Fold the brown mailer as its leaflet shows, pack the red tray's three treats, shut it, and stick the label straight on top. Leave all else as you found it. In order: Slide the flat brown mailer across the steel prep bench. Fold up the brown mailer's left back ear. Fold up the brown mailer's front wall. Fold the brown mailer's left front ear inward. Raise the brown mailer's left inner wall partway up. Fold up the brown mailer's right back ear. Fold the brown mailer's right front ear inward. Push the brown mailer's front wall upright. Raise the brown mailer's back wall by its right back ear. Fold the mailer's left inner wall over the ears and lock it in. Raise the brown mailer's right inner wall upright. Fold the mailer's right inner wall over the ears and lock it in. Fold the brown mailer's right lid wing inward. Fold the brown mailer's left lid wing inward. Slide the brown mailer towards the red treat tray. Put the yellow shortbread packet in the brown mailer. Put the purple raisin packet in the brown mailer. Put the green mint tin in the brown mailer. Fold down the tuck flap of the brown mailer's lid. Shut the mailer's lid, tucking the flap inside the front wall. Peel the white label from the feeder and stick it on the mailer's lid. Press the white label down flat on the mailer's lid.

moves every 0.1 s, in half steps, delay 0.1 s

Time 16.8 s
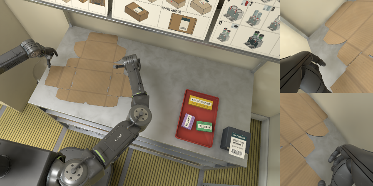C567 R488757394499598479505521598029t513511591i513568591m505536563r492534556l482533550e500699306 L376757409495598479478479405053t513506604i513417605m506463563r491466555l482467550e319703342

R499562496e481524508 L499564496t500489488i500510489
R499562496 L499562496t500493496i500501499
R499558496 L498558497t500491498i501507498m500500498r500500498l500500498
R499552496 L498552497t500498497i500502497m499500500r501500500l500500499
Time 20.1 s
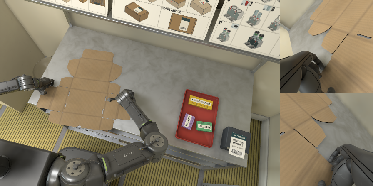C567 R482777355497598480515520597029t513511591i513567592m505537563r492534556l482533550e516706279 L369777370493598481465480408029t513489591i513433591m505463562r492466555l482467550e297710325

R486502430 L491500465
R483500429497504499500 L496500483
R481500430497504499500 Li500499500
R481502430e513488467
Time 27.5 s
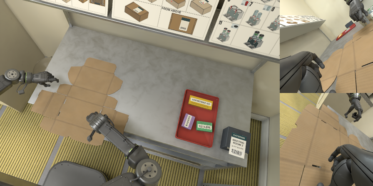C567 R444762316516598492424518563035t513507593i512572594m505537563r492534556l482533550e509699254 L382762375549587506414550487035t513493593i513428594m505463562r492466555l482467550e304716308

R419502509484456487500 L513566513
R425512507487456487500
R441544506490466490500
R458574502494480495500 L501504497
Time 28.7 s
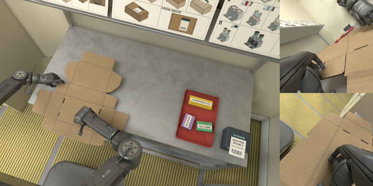C567 R427776319528595489411530535034t513507593i512571594m505537563r492534556l482533550e492707273 L386772377554584505416554492035t513493593i513428594m505463562r492466555l482467550e319723311

Ri500502501 L543498485
R501500497 L541498486
R502484499i500503501 L529498490
R502468506500498500500t500498502i500505503 L517498493
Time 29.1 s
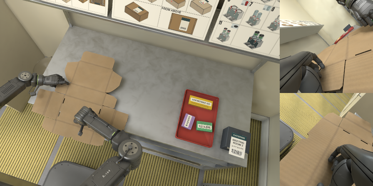C567 R427776319528595489411530535034t513507593i513571594m505537563r492534556l482533550e492707272 L393772375554584505416554492035t513493593i513428594m505463562r492466555l482467550e320723311

R501462530505498511500t500494507i501512509e503480508 Lt501500500
R501466558509496523500t501491510i501508510e501492504
R502480581512494535500i501504507e494508502
R503490593515492540500t500497504i500499502
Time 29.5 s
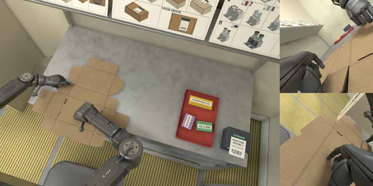C567 R427771325521597492409523534048t513499602i513583604m505537563r492534556l482533550e493705273 L394772375554584505417554492035t513493594i513428594m505463562r492466555l482467550e320723311

R504506580515494536500i499498500
R503518558511496527500
R501530530
R499534513505500507500
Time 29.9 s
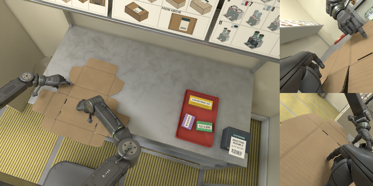C567 R427772337503600498405503531048t513498604i513581605m505537563r492534556l482533550e490709274 L394772375554584505417554492035t513493594i513428594m505463562r492466555l482467550e320723311

R499526503
Lt501500499
hold
R502516499 Lt501500499
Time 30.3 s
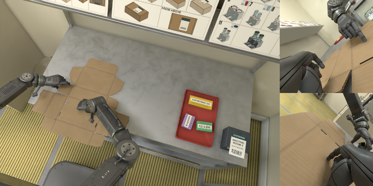C567 R427774338500600500405500532048t513498604i513580605m505537563r492534556l482533550e488712273 L395771375554584505417555492035t513494593i513428594m505463562r492466555l482467550e321723311

hold
Ri499501500
hold
Rt499500500 Lt500499500
L501500502
Ri498501500
hold
Lt499500500
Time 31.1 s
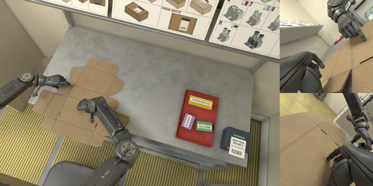C567 R427774338500600500405500531048t513498604i513580605m505537563r492534556l482533550e488712273 L395772375554584505417555492035t514493593i513428594m505463562r492466555l482467550e321723311

Ri498502500
hold
Lt500499500
Rt499500499i498502499 L504496499499506506500t499498499i500503498
L511492498500516517500t499493499i500506499m500500499r500500499l500500499
L523482494500524524500t500486498i501513498m500500497r500500498l500500498
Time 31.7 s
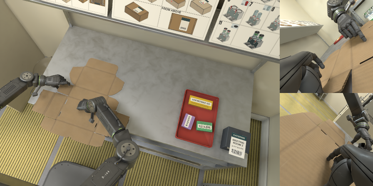C567 R427774338499600500405499531048t513497603i513580605m505537563r492534556l482533550e488712273 L395771375553585504416553493034t513493593i513430593m505463562r492466555l482467550e321723311

Rt499501500 L530472491501524526500t501480496i502518496r500500497l501500498
Ri498502500 L540466487499522523500t501482496i502515496m500500497l501499498
L545466484499518520500t499508499i499491500m500500502r500500502l500500501
Rt499501501 L552470481500516517500t498514500r500500502
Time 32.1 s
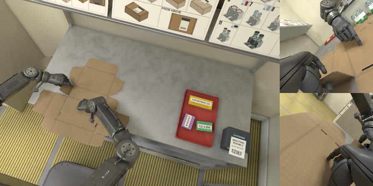C567 R427774338499600500405499531049t513498603i513581605m505537563r492534556l482533550e488712273 L399768373541591498409541505011t513479591i515448590m505463559r492466553l482466548e325718316

L559478479501514516500t499513499m500500503r500500502
L560492478501514516500t500507499r500500501l500500501e545476520
L559504479501514516500t501503499
Ri498503499 L556516479503514515500
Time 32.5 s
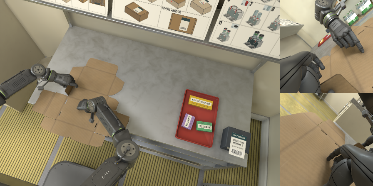C567 R427774338500600500405500531048t513498604i513580605m505537563r492534556l482533550e488712273 L409765370533594495406533513032t512493591i513433592m505463562r492466555l482467550e330714319

L554526480503514515500t502500498
L548536482503514515500t502499498
L542544483503514515500t501498498
L530540487503510512500t501498498
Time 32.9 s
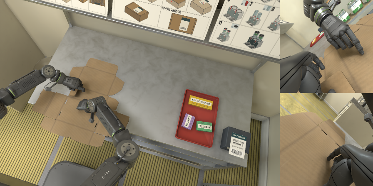C567 R427774338500600500405500531048t513498604i513581605m505537563r492534556l482533550e488712273 L417769366524597494405525521031t513492591i513433592m505463562r492466555l482467550e340712320

L518528490503506508500t500499498
Lt500499498
R500516500499500498500t499500499
hold
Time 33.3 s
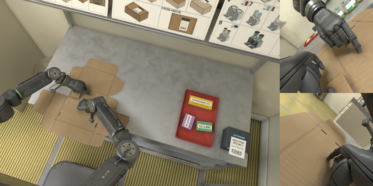C567 R427774338500600500405500531048t513498604i512581604m505537563r492534556l482533550e488712273 L420773365519598495405520525028t513488590i513433592m505463562r492466555l482467550e348713320

Rt498500500
Lt500502499
L498500501
hold
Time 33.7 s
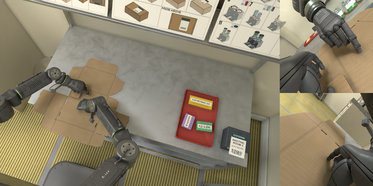C567 R427774338500600500405500531049t513498604i512581604m505537563r492534556l482533550e488712273 L420773365519598495405520525028t513488590i513433592m505463562r492466555l482467550e348713319

hold
Lt499502499
Ri499502500
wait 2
Rt497501500
hold
Rt498502500i499502499 L491488504499498496500
L473466511498492489500
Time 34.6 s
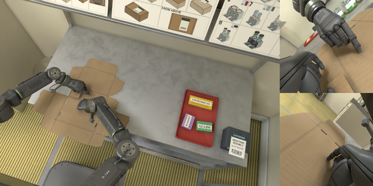C567 R427774338500600500405500531048t513498604i512581605m505537563r492534556l482533550e488712273 L420773365519598495405520525028t512489590i513433592m505463562r492466555l482467550e348713319

Rt498503500 L454450517496484483500t501502499
L436450524495480479500
Rt498503501i499501500 L423456526495478479500t501501499
Rt498504501 L416462526496478481500t500500499e406500487
